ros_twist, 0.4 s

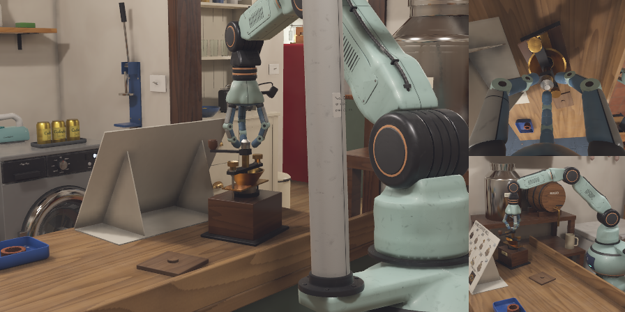R 604 -19 231, 1 -1 -100, -95 32 -1, 31, tips 0 -23 146, 21 12 146, -21 12 146. Base. Camera -766 710 457, 88 -45 -17, -46 -89 -1

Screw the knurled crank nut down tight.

twist: {linear: {x: 0.000, y: 0.001, z: -0.001}, angular: {x: 0.00, y: 0.01, z: 0.07}}
gripper: {position: 0.023}
thumb: {thumb_x: 0.000, thumb_y: 0.009, thumb_z: 0.000}
index: {index_x: -0.011, index_y: -0.005, index_z: 0.001}
middle: {middle_x: 0.010, middle_y: -0.005, middle_z: 0.000}
cmd_vel: {linear: {x: 0.000, y: 0.000}, angular: {z: 0.000}}
